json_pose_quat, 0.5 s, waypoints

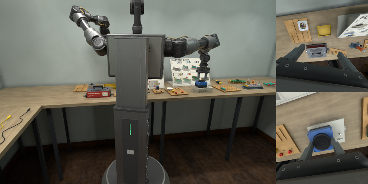R 579 -520 911, 0 1 -100, 34 -94 -1, 58. L 456 378 1139, 0 0 -100, 0 -100 0, 110. Base. Camera -1105 -223 1356, 93 17 -34, 19 -98 0
{"right": {"position": [0.579, -0.520, 0.911], "rotation": [0.005, -0.985, -0.172, -0.002], "gripper": 0.058}, "left": {"position": [0.456, 0.378, 1.139], "rotation": [0.000, -1.000, 0.000, 0.000], "gripper": 0.110}, "base": [0.000, 0.000, 0.000]}

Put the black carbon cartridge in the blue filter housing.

{"right": {"position": [0.579, -0.519, 0.907], "gripper": 0.053}}
